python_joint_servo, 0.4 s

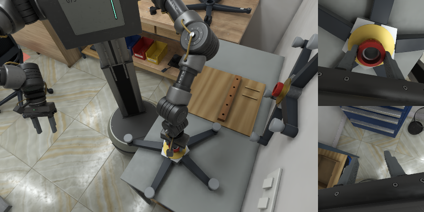R joints 101 30 -147 144 -71 -63 38, 410 -333 174, 56 -13 -82, -23 -97 0, 56. L joints 87 12 -127 69 -53 10 -72, 591 188 68, 0 0 -100, -69 -73 0, 54. Torso joints 915. Camera 896 90 884, -54 9 -83, 25 97 -7
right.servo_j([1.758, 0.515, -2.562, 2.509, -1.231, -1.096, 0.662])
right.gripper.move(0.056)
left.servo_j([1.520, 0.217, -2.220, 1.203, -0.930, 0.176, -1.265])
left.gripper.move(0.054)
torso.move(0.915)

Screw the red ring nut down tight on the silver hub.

right.servo_j([1.760, 0.531, -2.546, 2.505, -1.227, -1.084, 0.636])
left.servo_j([1.510, 0.208, -2.239, 1.189, -0.909, 0.181, -2.202])
left.gripper.move(0.042)
torso.move(0.914)
